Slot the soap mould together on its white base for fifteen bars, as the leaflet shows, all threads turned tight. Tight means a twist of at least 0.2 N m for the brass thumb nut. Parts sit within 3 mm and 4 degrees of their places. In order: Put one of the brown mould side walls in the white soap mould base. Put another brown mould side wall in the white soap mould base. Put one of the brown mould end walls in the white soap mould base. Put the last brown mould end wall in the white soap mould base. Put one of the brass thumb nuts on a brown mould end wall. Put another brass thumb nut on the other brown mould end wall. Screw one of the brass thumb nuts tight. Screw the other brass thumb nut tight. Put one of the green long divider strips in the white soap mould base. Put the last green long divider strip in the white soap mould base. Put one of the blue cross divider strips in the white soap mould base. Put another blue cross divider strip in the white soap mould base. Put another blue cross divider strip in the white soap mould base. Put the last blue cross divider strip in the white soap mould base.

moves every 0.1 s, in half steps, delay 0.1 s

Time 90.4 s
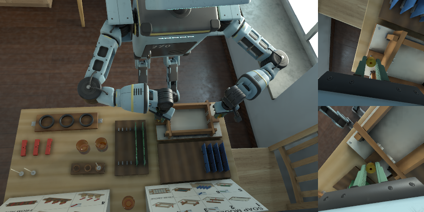C562 R529769366499600499590501457026e453713372 L609768375501600501402501481026e667712426

R500508500 L500506500
R500510500 L499508499
R500510500 L500510500
R500512500 L500512500
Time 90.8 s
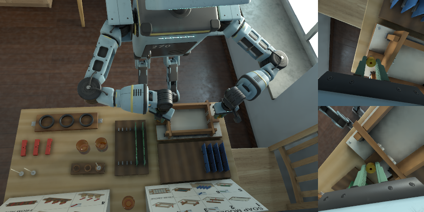C562 R529770366499600500591500458026e453714372 L609770375500600502402501482026e666713426

R500512500 L500512500
R500510500 L500510500
R500510500 L500510500
R500512500 L500512500
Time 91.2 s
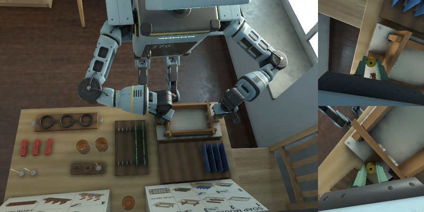C562 R529773366499600500591500458026e453715373 L609772375500600502402500482026e666714426

R500510500 L500510500
R500504500
hold
hold
R500502500500544500500 L500502500499546501500
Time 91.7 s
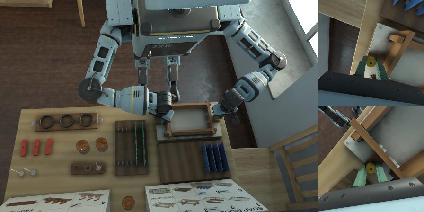C562 R529774366499600500591501458026e453716373 L609774375500600502402501481026e666715426

R500502500500588500500 L500502500499590501500e503486497
R500502500500606500500 L500500500500604500500
R501502499500608500500 L500500500500604500500
R501502499500606500500 L500500500501604501500
